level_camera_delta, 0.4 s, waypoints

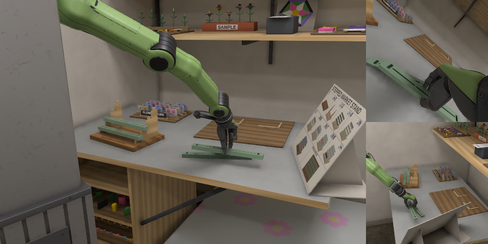R 146 498 1245, 6 100 -2, 37 0 93, 22, tips 15 28 124, 24 65 125, 6 65 126, -10 38 61. Base. Camera 559, -1 30 95, 100 3 0

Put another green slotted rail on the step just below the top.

R467445623516511492485t501507498i500497499m499496499r500501500 B500500500
